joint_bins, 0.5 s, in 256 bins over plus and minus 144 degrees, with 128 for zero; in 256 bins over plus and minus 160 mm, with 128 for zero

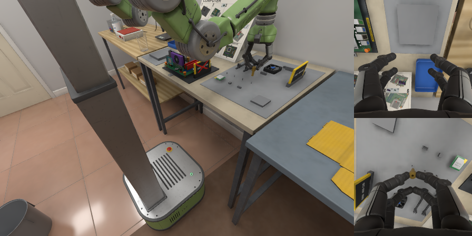R joints 2 -5 31 86 122 146 6, 467 -213 880, -1 0 -100, -39 92 1, 9, tips 18 -13 146, 18 13 146, -18 5 143, -18 -7 143. L joints 27 0 39 79 105 165 -15, 456 391 943, 0 0 -100, 3 100 0, 72, tips 18 44 147, 18 -44 147, -18 -44 147, -18 44 147. Torso joints 772. Base. Camera -133 -555 1193, 37 65 -66, 80 -58 -13

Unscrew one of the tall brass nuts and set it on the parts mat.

128 128 127 128 129 127 129 0 128 128 128 128 128 128 128 128 128 128 128 128 128 128 128 128 128 128 128 145 128 128 128 128 128 128 128 128 128 128 128 128 128 128 128 128
